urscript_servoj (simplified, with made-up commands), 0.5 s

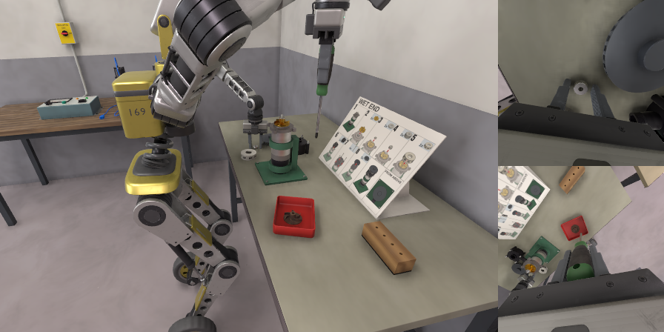R joints 155 53 -125 92 -53 109 63, 374 -314 449, -1 0 -100, -50 -87 1, 32. L joints 84 65 -117 117 71 -63 131, 342 283 14, 0 0 -100, 96 -28 0, 39. Torso joints 370. Base. Camera 118 -868 565, 14 86 -49, 98 -17 -2
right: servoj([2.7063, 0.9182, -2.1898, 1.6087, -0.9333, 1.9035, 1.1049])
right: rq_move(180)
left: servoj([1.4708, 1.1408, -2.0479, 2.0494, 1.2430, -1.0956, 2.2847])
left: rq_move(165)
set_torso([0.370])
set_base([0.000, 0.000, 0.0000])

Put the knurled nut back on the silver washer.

right: rq_move(202)
left: servoj([1.4682, 1.1408, -2.0484, 2.0482, 1.2396, -1.0922, 2.2847])
left: rq_move(255)
